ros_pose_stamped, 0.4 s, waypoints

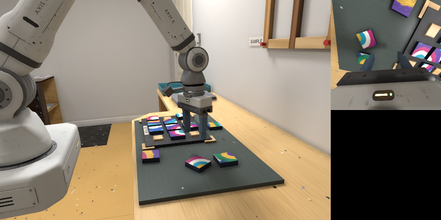R 534 41 889, 1 0 -100, -31 95 0, 66. Base. Camera 311 -566 1156, 21 94 -28, 97 -23 -6
pose: {position: {x: 0.5340, y: 0.0406, z: 0.8895}, orientation: {x: -0.158, y: 0.987, z: 0.002, w: 0.003}}
gripper: {position: 0.0663}
base: {forward: 0.0000, left: 0.0000, turn_left: 0.000}

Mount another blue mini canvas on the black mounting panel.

pose: {position: {x: 0.5156, y: -0.0311, z: 0.8634}, orientation: {x: -0.248, y: 0.969, z: -0.002, w: 0.001}}
